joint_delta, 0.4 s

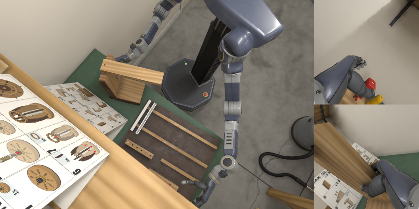R joints 52 24 -86 94 -35 -31 142, 599 -64 1008, 66 71 -24, 73 -68 1, 22, tips 15 27 124, 21 64 125, 4 64 125, -12 64 122, -28 64 109. L joints 73 52 -28 58 78 -43 28, 570 653 1133, 88 -40 -24, -42 -91 0, 83, tips 15 2 124, 21 -96 125, 4 -95 125, -13 -96 122, -28 -97 106. Torso joints 655. Base. Camera 594 440 2103, -11 -21 -97, -87 49 0

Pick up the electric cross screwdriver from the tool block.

R498500502501503496501485t504533486i499482494m500490496r501495498l500498500 L488496502489502512489499t500499500i500500500m500500500r500500500l500501500 B500500500
